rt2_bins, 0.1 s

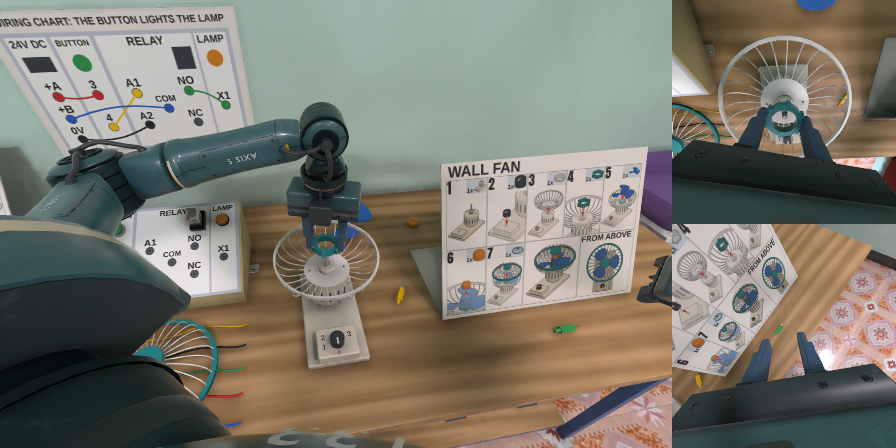R 519 -170 218, 61 -1 -79, -1 -100 0, 36. L 412 285 157, 0 1 -100, 45 -89 -1, 45. Base. Head 34 41. Camera 99 48 545, 62 43 -66, 57 -82 0

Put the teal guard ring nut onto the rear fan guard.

0 128 128 128 128 128 128 171 128 128 121 128 128 128 174 128 128 128 128 128
